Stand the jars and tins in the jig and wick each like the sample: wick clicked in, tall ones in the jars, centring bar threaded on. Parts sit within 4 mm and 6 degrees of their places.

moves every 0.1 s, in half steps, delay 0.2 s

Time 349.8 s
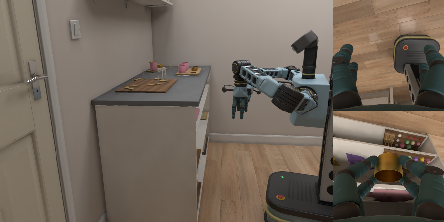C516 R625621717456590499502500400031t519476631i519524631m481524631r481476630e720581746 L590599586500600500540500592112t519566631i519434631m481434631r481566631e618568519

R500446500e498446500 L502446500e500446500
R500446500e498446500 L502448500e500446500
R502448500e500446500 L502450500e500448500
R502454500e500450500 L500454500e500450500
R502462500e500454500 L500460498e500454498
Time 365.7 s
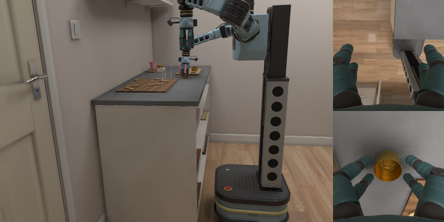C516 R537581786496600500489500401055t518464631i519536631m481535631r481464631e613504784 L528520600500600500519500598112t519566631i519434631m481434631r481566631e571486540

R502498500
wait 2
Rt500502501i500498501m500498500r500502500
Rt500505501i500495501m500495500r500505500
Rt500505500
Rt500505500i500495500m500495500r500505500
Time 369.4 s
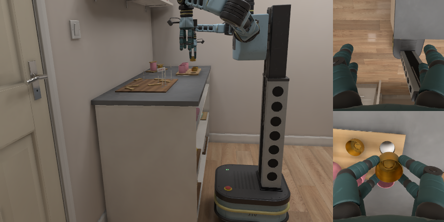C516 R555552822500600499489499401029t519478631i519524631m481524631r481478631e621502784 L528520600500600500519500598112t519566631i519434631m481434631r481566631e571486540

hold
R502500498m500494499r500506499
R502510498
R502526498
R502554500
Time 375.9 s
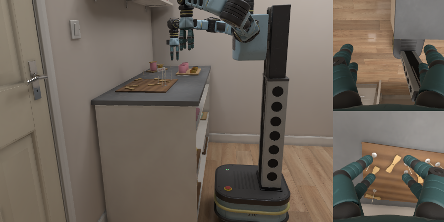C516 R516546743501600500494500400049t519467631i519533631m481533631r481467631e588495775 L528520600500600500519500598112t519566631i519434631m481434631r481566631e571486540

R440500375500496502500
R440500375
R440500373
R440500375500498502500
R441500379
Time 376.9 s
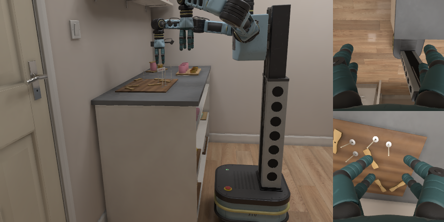C516 R493546695501600500498500400049t519467631i519533631m481533631r481467631e557494738 L528520599500600500519500598112t519566631i519434631m481434631r481566631e571486540

hold
R502498500
hold
Rt500503500i500498500m500498500r500503500
Rt500512500i500488500m500488500r500512500
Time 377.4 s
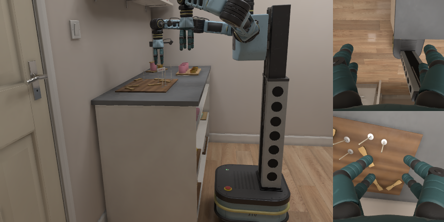C516 R491546693501600500498500400049t519467631i519533631m481533631r481467631e556494734 L528520599500600500519500598112t519566631i519434631m481434631r481566631e571486540

Rr500512500
Rt500512500i500488500m500488500r500513500
Rt500506500i500495500r500506500
Rt500505500i500495500m500495500r500506500
Rt500501500i500499500m500499500r500502499
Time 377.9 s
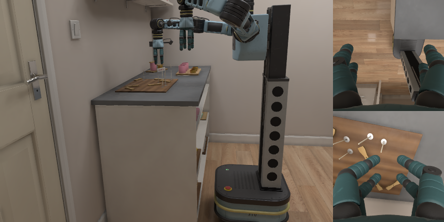C516 R491546692500600500498500400024t519480631i519521631m481521631r481480632e556494734 L528520599500600500519500598112t519566631i519434631m481434631r481566631e571486540

Rt500505498i500493498m500495498r500508497
R504500502t500501500i500499500m500499500r500502500
R501506510t500504499i500495499m500495499r500506499
R500516520t500504499i500494498m500494498r500506498
R498536526t500499501i500500501m500500501r500498501
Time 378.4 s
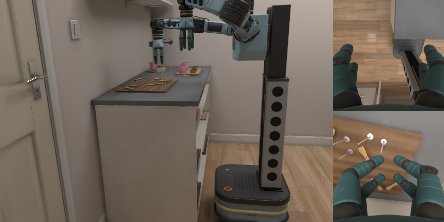C516 R491546692500600500498500400015t519485631i519516630m481517630r481486630e556494734 L528520599500600500519500598112t519566631i519434631m481434631r481566631e571486540

R500560522i500502501r500496501
R501568516t500497501
R502562506
R504542502
R504522502
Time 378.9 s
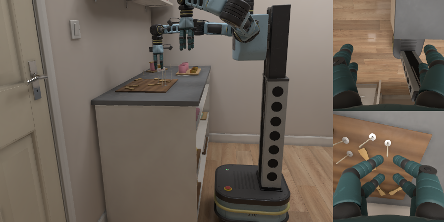C516 R491556696501600500498500400015t519484631i519515631m481516631r481485631e556498736 L528520599500600500519500598112t519566631i519434631m481434631r481566631e571486540

R504508502
hold
hold
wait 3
R504498502
hold
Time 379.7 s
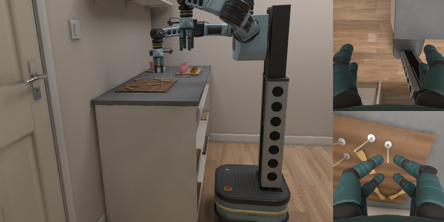C516 R491560696500600500498500400015t519484631i519516631m481516631r481484631e556501736 L528520599500600500519500598112t519566631i519434631m481434631r481566631e571486540

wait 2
Rt500505500i500496500m500495500r500504500
hold
Rt500505500i500495500m500495500r500504500
Rt500505500i500495500m500495500r500504500
Rt500505500i500496500m500495500r500504500
Rt500505500i500495500m500495500r500504500
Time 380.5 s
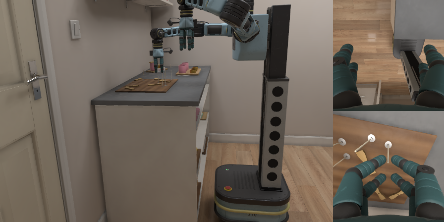C516 R491560696500600500498500400006t519489631i519512631m481511631r481488631e556501737 L528520599500600500519500598112t519566631i519434631m481434631r481566631e571486540

R504496502t500504500i500495500m500495500r500505500
R504488502t499500500i500501500
R502474502t499502499i500498499m500498499r500501500
R502450502
R502424502t500503499i500496499m500498499r500501499
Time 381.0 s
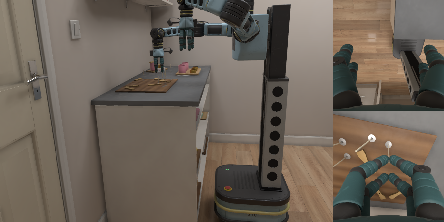C516 R491559696500600500498500400000t519493632i519510632m481506632r481493631e556500737 L528520599500600500519500598112t519566631i519434631m481434631r481566631e571486540

R504394502
R503376508500496500500
R500374520500490500500
R497390540500482500500
R493420564500470500500
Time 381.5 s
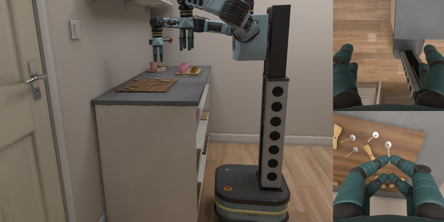C516 R491541697500600500499500400000t518494631i519509632m481506631r481492631e557493736 L528520599500600500519500598112t519566631i519434631m481434631r481566631e571486540

R489450583500462500500
R488476597500454500500
R486490603502452500500
R488498603502452500500
R489500593502456500500
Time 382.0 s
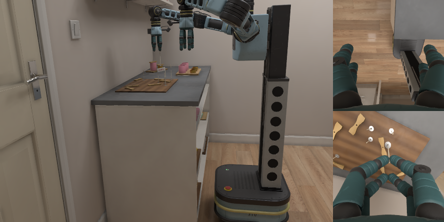C516 R488528709500600499519499402000t518494631i519509632m481506631r481492631e558487738 L528520599500600500519500598112t519566631i519434631m481434631r481566631e571486540

R492500574500466500500
R496500552500476500500
R500500528
R501500512502494502500
hold
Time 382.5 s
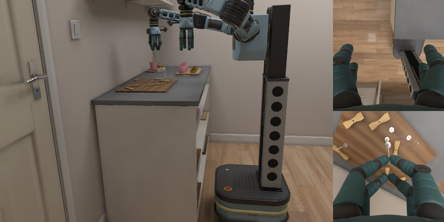C516 R485527726501600499546499411000t518494631i519509632m481506631r481492631e559488740 L528520599500600500519500598112t519566631i519434631m481434631r481566631e571486540

hold
R504498502
hold
B501497498
B503489493
B506479486
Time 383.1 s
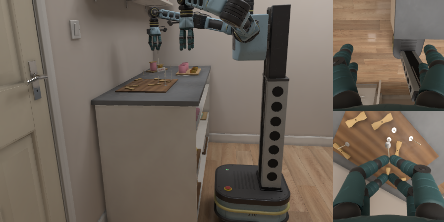C516 R485527728500600500548500412000t518494631i519509632m481506631r481492631e559488741 L528520599500600500519500598112t519566631i519434631m481434631r481566631e571486540

B510469479
B512459472
B514451467
B516444463
B518439459
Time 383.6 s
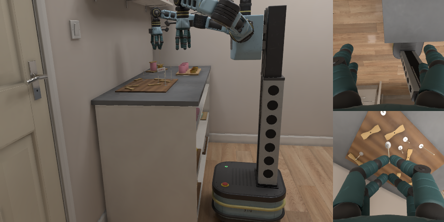C516 R488527744500600500544500410000t518494631i519509632m481506631r481492631e563488757 L525520614500600500523500597112t519566631i519434631m481434631r481566631e563486556

B518434456
B519432454
B519431454
B519432455
B518434456
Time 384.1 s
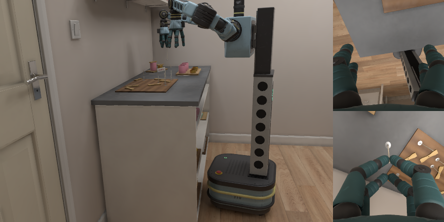C516 R502528802500600500529500404000t518494631i519509632m481506631r481492631e578488799 L518520667500600500539500592112t519566631i519434631m481434631r481566631e547486600

B517439459
R504498496 B515445463
B514452468
B512460473
B509469479
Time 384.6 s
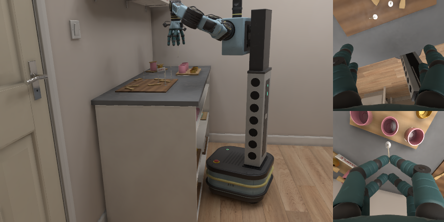C516 R523528850500600500516500401000t518494631i519509632m481506631r481492631e599488839 L519520714500600500551500586112t519566631i519434631m481434631r481566631e539486646

B506479486
B503490493
hold
hold
hold
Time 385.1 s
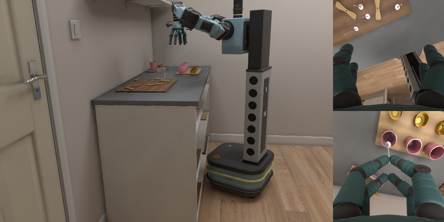C516 R538528875500600500508500400000t518494631i519509632m481506631r481492631e610488855 L523520741500600499558500582112t519566631i519434631m481434631r481566631e537487667

hold
hold
hold
hold
hold
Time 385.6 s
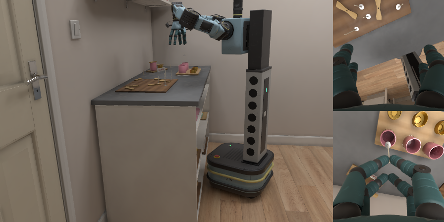C516 R537527874500600500508500400000t518494631i519509632m481506631r481492631e610488855 L523520739500600500558500582112t519566631i519434631m481434631r481566631e537486667

R506514498
R508534499
R510570499
R510600499
R508620499
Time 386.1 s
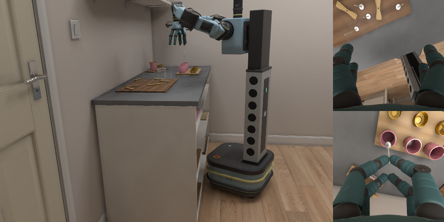C516 R537529874500600500508500400000t518494631i519509632m481506631r481492631e611489856 L523520739500600500558500582112t519566631i519434631m481434631r481566631e537486667

R506622498
R504600498
R504574498
R504548500
R504532498
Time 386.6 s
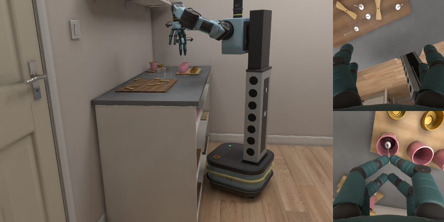C516 R538551874500600500508500400000t518494631i519509632m481506631r481492631e614498860 L523520739500600500558500582112t519566631i519434631m481434631r481566631e537486667

R504518498
hold
R502502500
hold
hold
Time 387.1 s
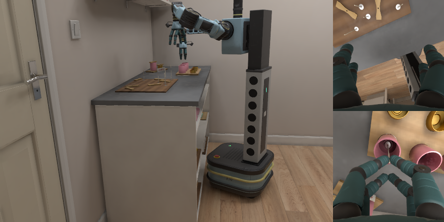C516 R538559874500600500508500400000t518494631i519509632m481506631r481492631e614502861 L523520739500600500558500582112t519566631i519434631m481434631r481566631e537486667

hold
Rt500501500i500498500m500499500r500501500
Rt500499500i500501500m500500501r500499500
Rt500498500i500502500m500502500r500498500
Rt500496500i500504500m500504500r500496500
Rt500490499i500509499m500510499r500491499
Rt500492500i500506500r500494500
Ri500503499
hold
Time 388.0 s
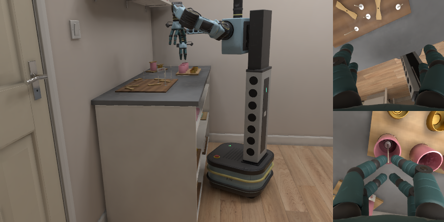C516 R538559874500600500508500400008t518489632i519513632m481510632r481488631e614502861 L523520739500600500558500582112t519566631i519434631m481434631r481566631e537486667

R504492498m500501500
R504480498
R502470502
R501464510
R501470518
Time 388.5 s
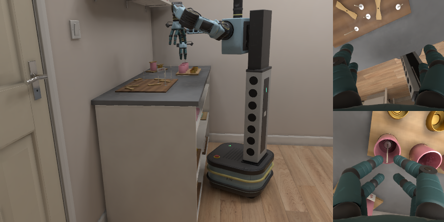C516 R538558874500600500508500400016t518484632i519516631m481516631r481484631e614501861 L523520739500600500558500582112t519566631i519434631m481434631r481566631e537486667

R500482526
R500492526
hold
hold
hold
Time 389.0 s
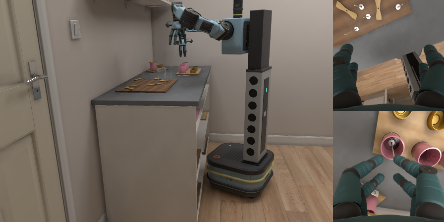C516 R538553877500600500508500400016t518484632i519516631m481516631r481484631e613499859 L523520739500600500558500582112t519566631i519434631m481434631r481566631e537486667

R504498500
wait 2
R504502498
R504504498
R504506498
R504506498
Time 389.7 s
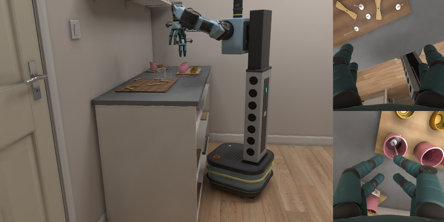C516 R538553879500600500508500400016t518484632i519516631m481516631r481484631e612499859 L523520739500600500558500582112t519566631i519434631m481434631r481566631e537486667

R504510498
R502512496
R502514496
R502514494
Ri500502501
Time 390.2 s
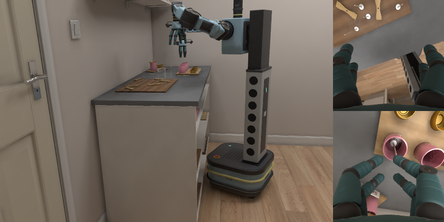C516 R538554878500600500508500400015t518484632i519515630m481516631r481484631e613500860 L523520739500600500558500582112t519566631i519434631m481434631r481566631e537486667

Ri500504502
R502510502i500506503
R502508502i500507504
R504500504i500508504
R504490506i500509504
R502486504i500509504
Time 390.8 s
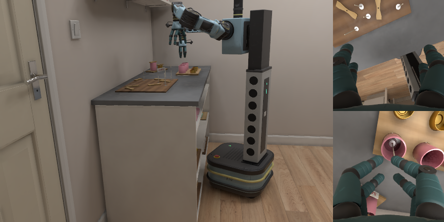C516 R538555877500600500508500400012t518484632i519512629m481516631r481484631e612500859 L523520739500600500558500582112t519566631i519434631m481434631r481566631e537486667

R502482498i500508503
R503486484i500502500
R506494474i500497499
R506512474i500495498
R505528484
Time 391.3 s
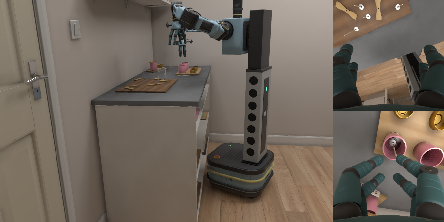C516 R538553878500600500508500400021t518484632i519521633m481516631r481484631e613499860 L523520740500600500558500582112t519566631i519434631m481434631r481566631e537486667

R503536492
R502534498
R504522498
hold
hold
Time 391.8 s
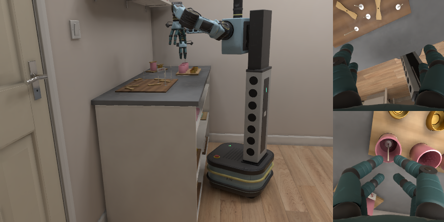C516 R538557874500600500508500400016t518484632i519516631m481516631r481484631e614501861 L523520739500600500558500582112t519566631i519434631m481434631r481566631e537486667

hold
hold
Rt500506500i500495500m500495500r500505500
hold
Rt500506499i500495500m500495500r500505500
Rt500506499i500495500m500495500r500505500
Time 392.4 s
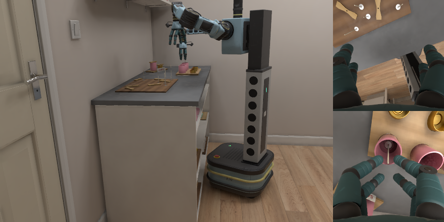C516 R538559874500600500508500400016t518484632i519516631m481516631r481484631e614502861 L523520739500600500558500582112t519566631i519434631m481434631r481566631e537486667

Rt500506500i500495500m500495500r500505500
Rt500505500i500495500m500495500r500505500
Rt500499500i500499500m500495500r500505500
R502494500t500503499i500495498m500497499r500503499
R502490500t500504498i500494497m500496498r500504498
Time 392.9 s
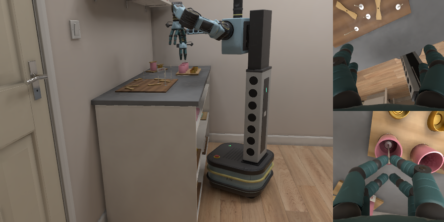C516 R538559874500600500508500400000t518493632i519509632m481508631r481493631e614502861 L523520739500600500558500582112t519566631i519434631m481434631r481566631e537486667

Rt500506498i500494497m500495497r500505497
hold
Ri500494498
hold
hold
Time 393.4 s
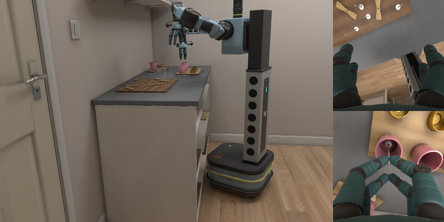C516 R538558874500600500508500400000t518494631i519509631m481507631r481494631e614502861 L523520739500600500558500582112t519566631i519434631m481434631r481566631e537486667

R502502498
R502506498
R502508498
R504504500
hold
hold
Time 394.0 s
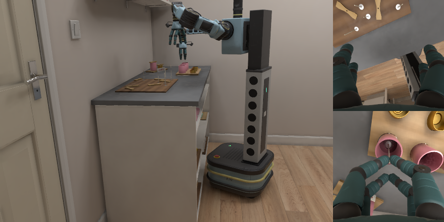C516 R538559874500600500508500400000t518494631i519509632m481507631r481494631e614502861 L523520739500600500558500582112t519566631i519434631m481434631r481566631e537486667

hold
Rt500503499i500495498m500497499r500503499
Rt500501500i500498500m500499500r500501500
Rt500499500i500501500m500501500r500499500
Rt500497500i500503500m500503500r500497500
Rt500495500i500505500m500505500r500495500
Rt500490499i500509499m500507500r500492500
Ri500506499m500506500r500493500
